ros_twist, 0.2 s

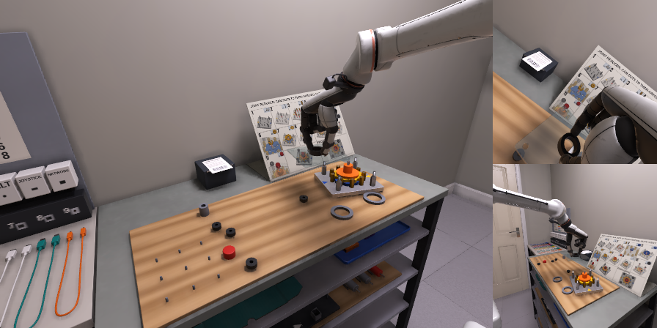R 611 -194 969, 0 1 -100, 98 -19 0, 21, tips 21 37 176, 22 95 178, 9 64 89, -14 60 79, -31 60 72. Base. Camera 187 414 1257, 71 -56 -42, -65 -76 -8

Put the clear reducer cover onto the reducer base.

twist: {linear: {x: -0.081, y: -0.209, z: -0.047}, angular: {x: 0.00, y: 0.00, z: -0.14}}
gripper: {position: 0.006}
thumb: {thumb_x: 0.000, thumb_y: 0.000, thumb_z: 0.000}
index: {index_x: 0.000, index_y: 0.000, index_z: 0.000}
middle: {middle_x: 0.000, middle_y: 0.000, middle_z: 0.000}
ring: {ring_x: 0.000, ring_y: 0.000, ring_z: 0.000}
little: {little_x: 0.000, little_y: 0.000, little_z: 0.000}
cmd_vel: {linear: {x: 0.000, y: 0.000}, angular: {z: 0.00}}
